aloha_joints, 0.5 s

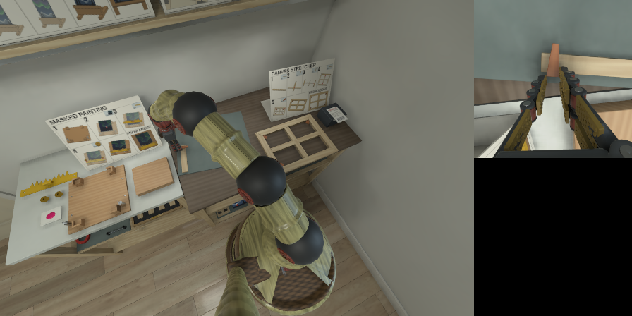R joints -33 47 20 65 0 48 -64, 637 395 43, -1 0 -100, -99 -11 1, 22. Torso joints 259. Base. Camera 44 184 911, 46 -11 -88, -22 -98 1
[-0.574, 0.812, 0.356, 1.139, 0.006, 0.838, -1.112, 0.16, 0.259, 0.000, 0.000, 0.000]

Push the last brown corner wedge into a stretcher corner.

[-0.440, 0.597, 0.454, 1.374, 0.008, 0.719, -1.148, 0.16, 0.259, 0.000, 0.000, 0.000]
